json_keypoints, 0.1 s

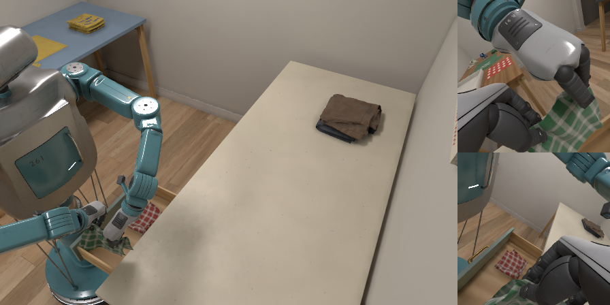R 386 -75 960, -22 1 -98, 1 100 1, 1, tips 14 32 125, 21 47 125, 6 49 126. L 472 -75 941, -23 0 -97, 0 100 0, 0, tips 16 -36 125, 22 -50 125, 4 -46 125. Base. Camera 1037 -358 1852, -36 61 -71, 86 51 0
{"right": {"points": [412.4, -76.3, 1077.2, 386.4, -85.7, 959.9, 386.6, -65.1, 960.1], "thumb": [14.4, 32.5, 124.6], "index": [21.0, 46.9, 124.5], "middle": [6.1, 49.2, 125.8]}, "left": {"points": [498.9, -75.2, 1057.4, 471.7, -64.7, 940.6, 471.8, -84.7, 940.5], "thumb": [15.7, -36.3, 124.5], "index": [22.0, -50.2, 125.3], "middle": [4.1, -46.0, 125.2]}, "base": [0.0, 0.0, 0.000]}

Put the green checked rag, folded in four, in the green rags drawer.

{"right": {"points": [404.2, -93.0, 1079.6, 370.8, -102.2, 964.2, 371.0, -82.2, 964.3], "thumb": [19.2, 66.2, 109.7], "index": [18.3, 26.9, 114.0], "middle": [4.8, 36.4, 118.6]}, "left": {"points": [488.9, -93.0, 1055.1, 455.8, -82.3, 939.8, 455.9, -102.3, 939.6], "thumb": [18.8, -68.8, 109.1], "index": [18.5, -30.3, 115.2], "middle": [4.8, -35.7, 118.8]}, "base": [0.0, 0.1, 0.000]}
